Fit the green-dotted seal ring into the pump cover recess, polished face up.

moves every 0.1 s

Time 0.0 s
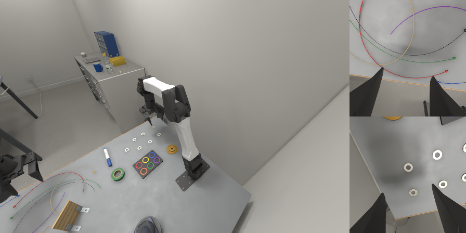C542 R471634385499600500421500438075 L355634292500600500422500438075

R500500500500500500463
R495503500500494500500
R488507500500485500500
R479512500501474500500
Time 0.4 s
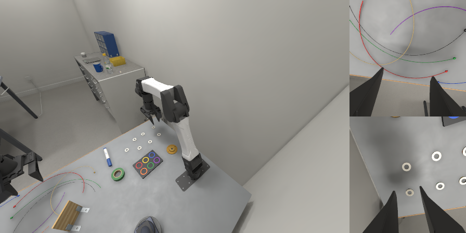C542 R468636385499600500429500429038 L355634292500600500422500438075

R471516500501465500500
R467520501501459500500
R466521501501457500500
R467523500501457500500
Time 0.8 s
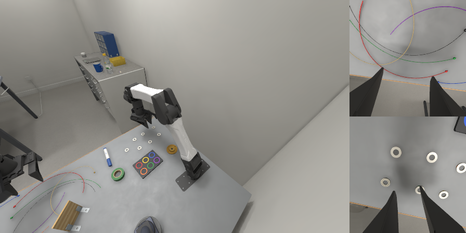C542 R456643385498600501474500403038 L355634292500600500422500438075

R469524500501457500500
R473525500501457500500
R477525501501457500500
R483523500501459500500
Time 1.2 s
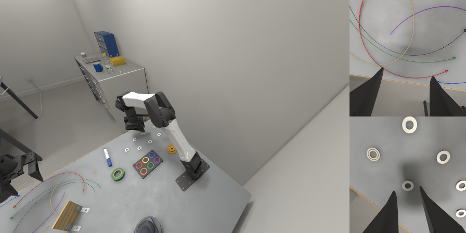C542 R446653385498600501529501404038 L355634292500600500422500438075

R489519500501463500500
R495515500501471500500
R498510500501480500500
R499506500500489500500
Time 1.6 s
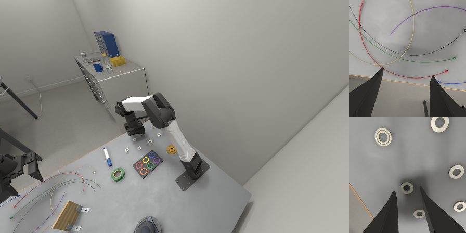C542 R444658385498600501560502420038 L355634292500600500422500438075

R499503500500495500500
R499500500
hold
hold
R498504500
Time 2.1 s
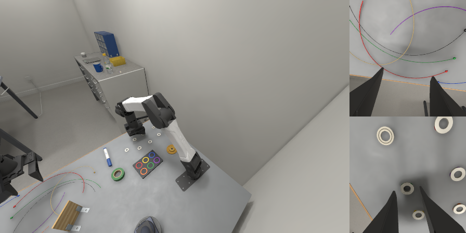C542 R444658385498600501562502421038 L355634292500600500422500438075

R496509499500500501500
R496512499499500501500
R496512499499500501500
R497510499
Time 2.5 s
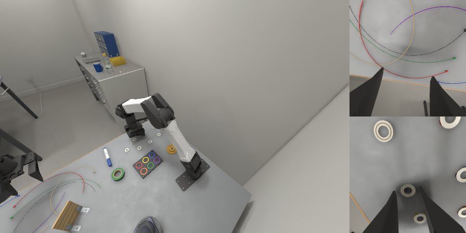C542 R443662385496600500562502421038 L355634292500600500422500438075

R499508498500500501500
R500506498
hold
R500503499499500500482
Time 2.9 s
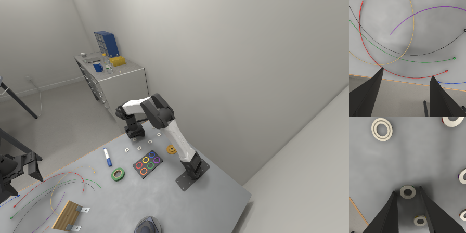C542 R443663384496600500562503421038 L355634292500600500422500438075

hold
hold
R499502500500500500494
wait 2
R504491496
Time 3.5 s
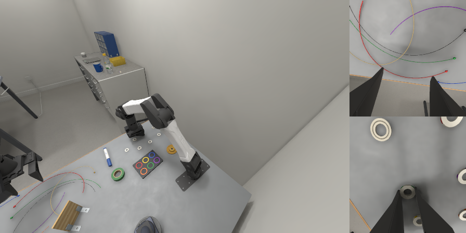C542 R443663384496600500562502422023 L355634292500600500422500438075

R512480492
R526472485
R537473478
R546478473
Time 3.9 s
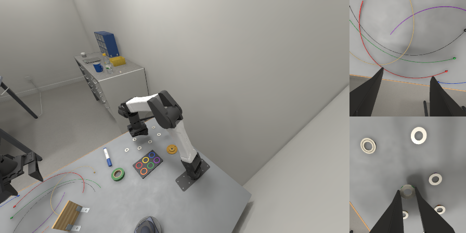C542 R453654378496600500562502421024 L355634292500600500422500438075

R550485471
R552491469
R551496469
R551500469
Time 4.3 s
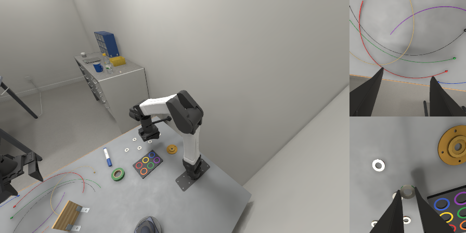C542 R473650367497600500562502421023 L355634292500600500422500438075

R551504470
R546508473
R540511477
R530513482
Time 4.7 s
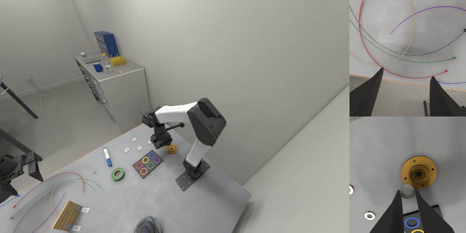C542 R490653357497600500562502421023 L355634292500600500422500438075

R521513487
R512512492
R505510496
R502506498
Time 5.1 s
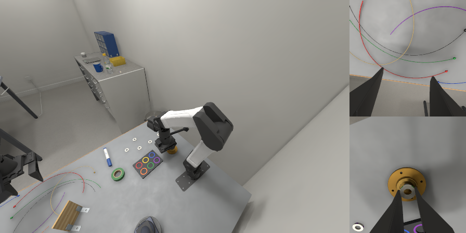C542 R495657355497600500562502421023 L355634292500600500422500438075

hold
hold
hold
R497505500
R495509500
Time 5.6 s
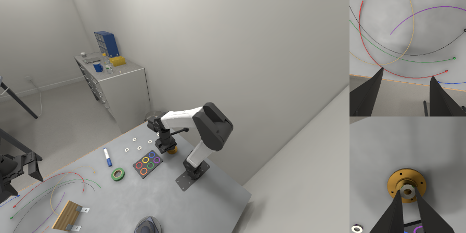C542 R494659354497600500562502422023 L355634292500600500422500438075

R495509500
R497507500
R499505499
R500503497
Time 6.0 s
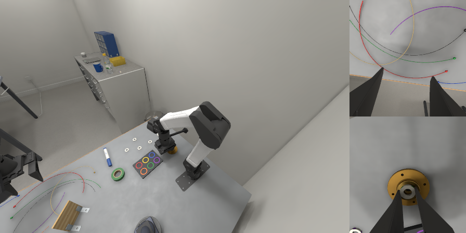C542 R494661355496600500562503422023 L355634292500600500422500438075

hold
hold
R500500499
R499498500
R499498499
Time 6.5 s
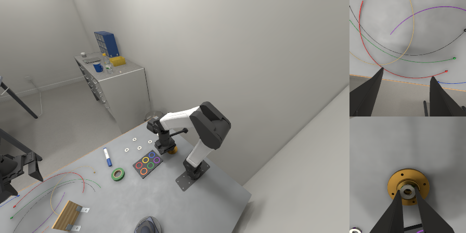C542 R494661355496600501562503422023 L355634292500600500422500438075

R499499498499500501500
R500501498
R500503499
R500503499
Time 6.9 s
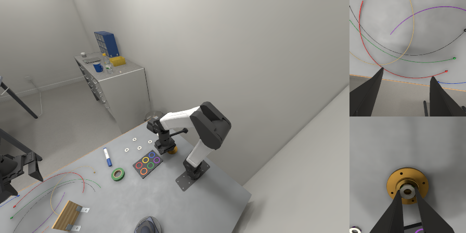C542 R494661354496600500562503422023 L355634292500600500422500438075

R500503498
hold
hold
R501502498499500500510
R500502498499500500506
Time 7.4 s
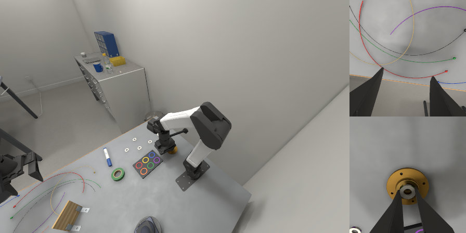C542 R494661354495600500562503422023 L355634292500600500422500438075

hold
hold
hold
hold
hold
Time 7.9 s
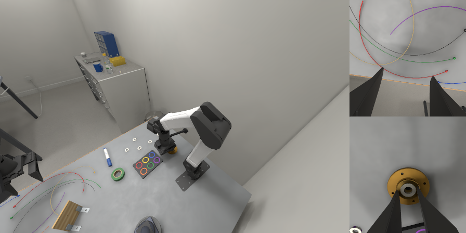C542 R493661354495600501562503422029 L355634292500600500422500438075

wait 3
R502499499
R502496500499500500486
R501496500
hold
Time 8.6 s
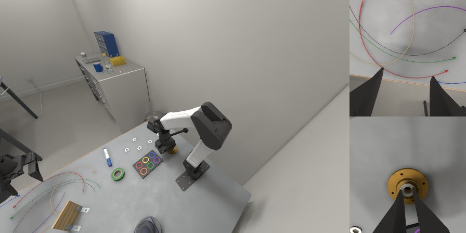C542 R494660355496600500562503422015 L355634292500600500422500438075

R499501499
R499503499
R500505497
R501506495
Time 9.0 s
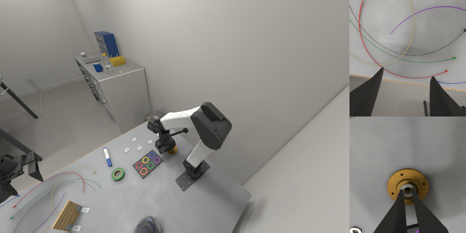C542 R494661354496600500562503422015 L355634292500600500422500438075

hold
hold
hold
R500497496
R500488497498500500540
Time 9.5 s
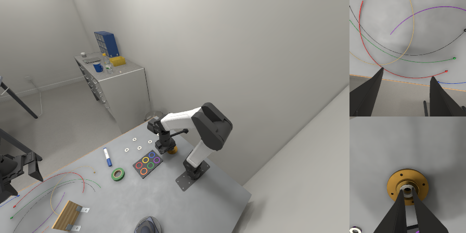C542 R494660354496600501562504422015 L355634292500600500422500438075

R502470499498500500540
R502456501499500501540
R503456502499500500524
R503464501
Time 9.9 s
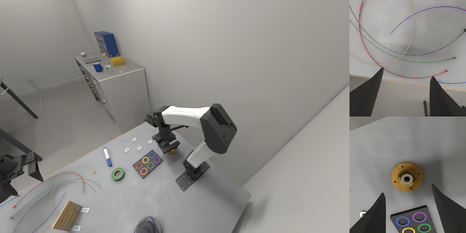C542 R495647355496600500562503422075 L355634292500600500422500438075

R502479500
R501491499
hold
R500499499500500501500
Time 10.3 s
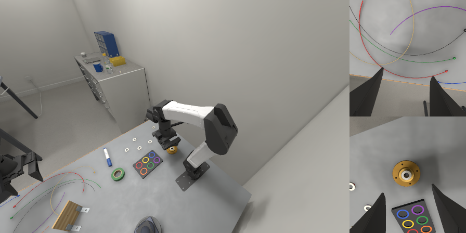C542 R496642355496600500562502422075 L355634292500600500422500438075

hold
hold
hold
hold
